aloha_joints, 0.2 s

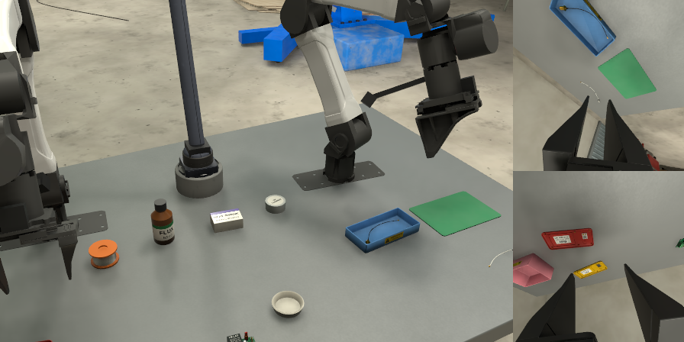R joints 0 -10 113 53 89 0, 343 -298 123, 39 1 -92, -1 100 1, 75. L joints -29 -29 121 62 84 17, 254 372 150, 43 12 -89, -65 72 -22, 28. Camera 928 -197 593, -81 28 -51, 33 94 0
[-0.506, -0.513, 2.120, 1.083, 1.463, 0.298, 0.38, 0.003, -0.167, 1.977, 0.929, 1.562, -0.005, 1.00]

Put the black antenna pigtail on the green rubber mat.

[-0.332, -0.519, 2.172, 1.033, 1.463, 0.175, 0.26, 0.003, -0.167, 1.977, 0.929, 1.562, -0.005, 1.00]
